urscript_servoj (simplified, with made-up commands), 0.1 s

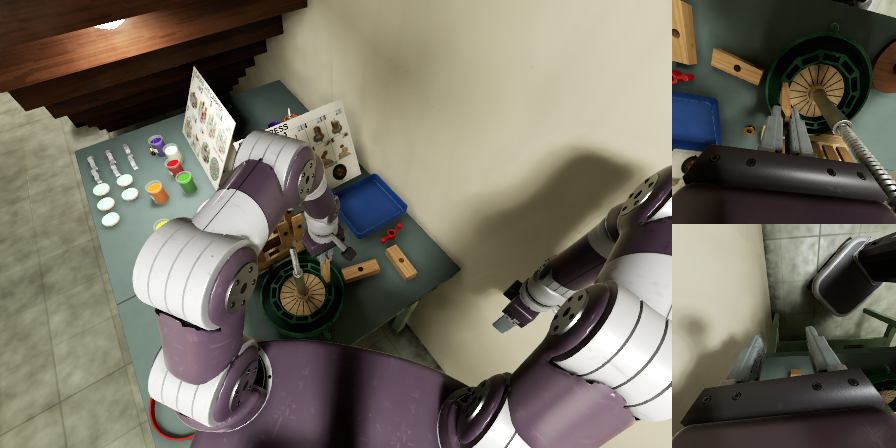R joints 29 33 33 107 0 8 -80, 339 -342 215, 0 0 -100, -78 63 0, 60. L joints -10 26 55 77 -1 21 55, 420 123 204, 0 1 -100, -70 72 0, 11. Torso joints 891. Base. Camera 13 12 975, 56 11 -82, 19 -98 0
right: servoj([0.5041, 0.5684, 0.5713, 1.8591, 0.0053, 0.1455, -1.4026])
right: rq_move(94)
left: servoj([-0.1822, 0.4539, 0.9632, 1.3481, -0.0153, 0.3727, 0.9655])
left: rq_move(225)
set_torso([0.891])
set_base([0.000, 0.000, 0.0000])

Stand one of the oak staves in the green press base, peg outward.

left: servoj([-0.1818, 0.4760, 0.9687, 1.3348, -0.0154, 0.3553, 0.9651])
left: rq_move(255)
set_base([0.000, 0.000, -0.0004])
